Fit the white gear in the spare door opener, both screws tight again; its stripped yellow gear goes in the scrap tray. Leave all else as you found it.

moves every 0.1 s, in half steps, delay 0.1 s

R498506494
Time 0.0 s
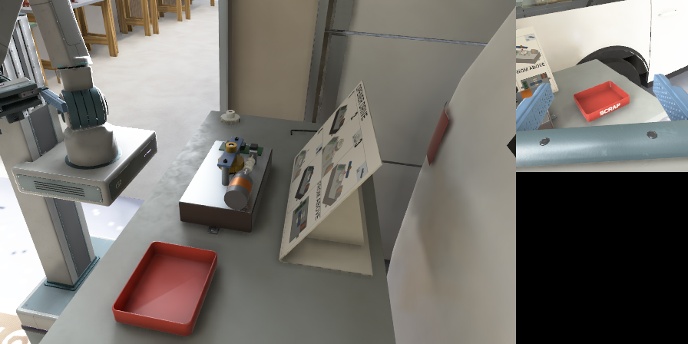C534 R399578399579507439439504421110e360522499

B500500502
B501500508
B503500517
B504500528
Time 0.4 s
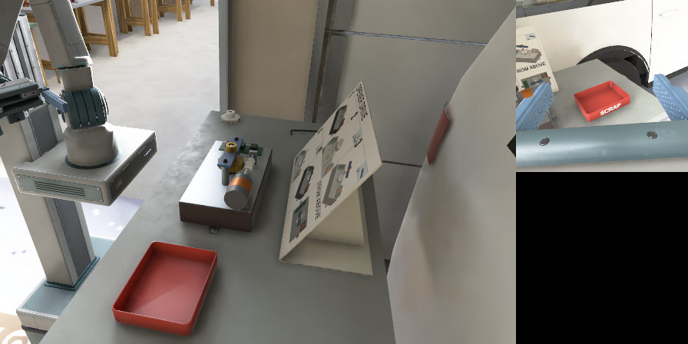C534 R400579400579507440439504421110e360522499

R500502494 B505500536
B506500544
B507500551
B508500558
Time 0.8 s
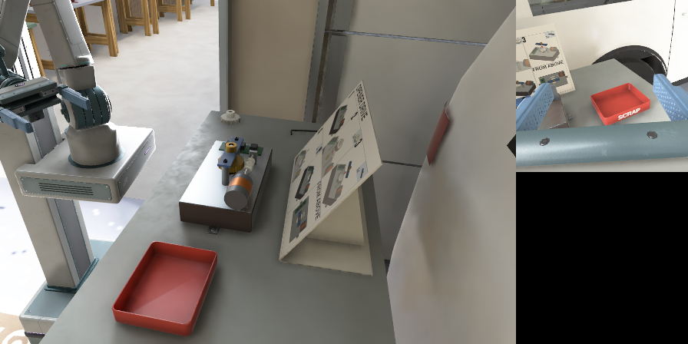C534 R412578404585507449448504414110e361522499

B509501564
R501504496502498499500 B510501570
B511501575
B511501579
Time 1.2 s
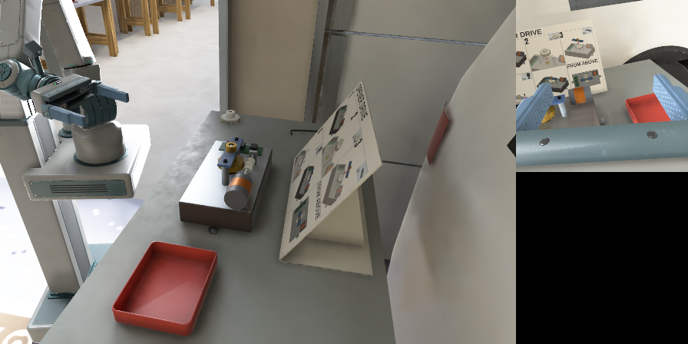C534 R431578415594508466466504406110e363522498

B512501583
B512501586
B513501587
B512501588
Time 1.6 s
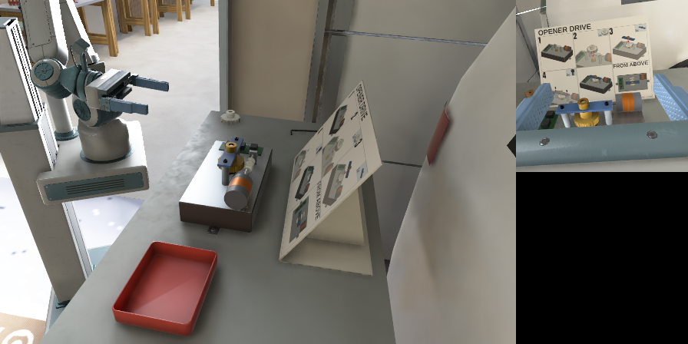C534 R452578433599508489489504401110e367522498

B512501588
B512501587
B512501590
B511501587
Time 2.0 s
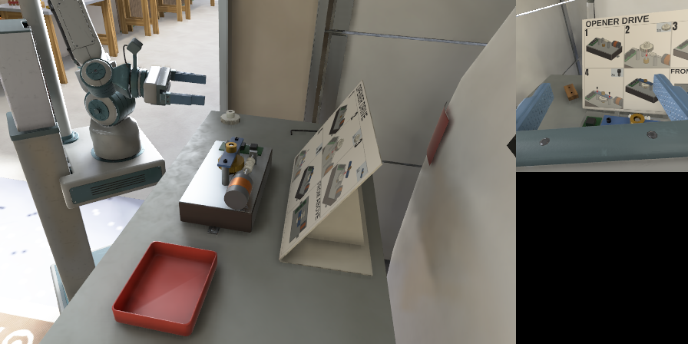C534 R474581455598510514514505401110e368522500

B511501579
R498500499 B511501573
R510506484500500500500 B510501567
B509501562
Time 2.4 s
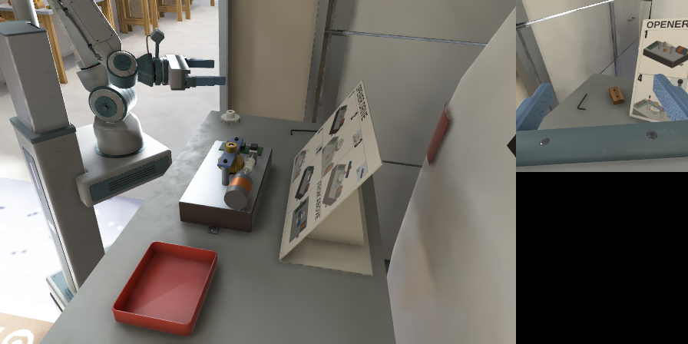C534 R479579481593508536535505407110e364524501

R492498500 B508501555
B507501547
B506501539
B505501532
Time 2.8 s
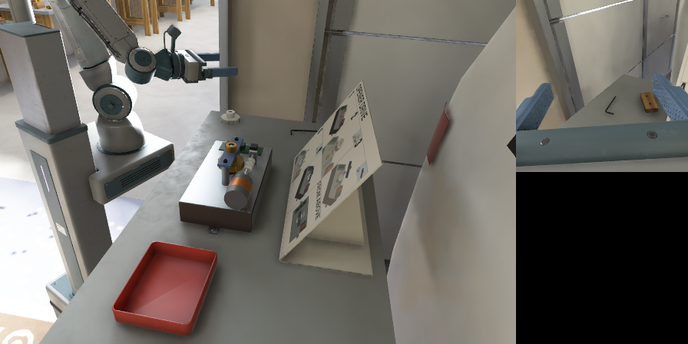C534 R482579499587508549549504413110e365524501

R499502496 B503501524
R500502494 B502501514
R496502495500502500500
hold
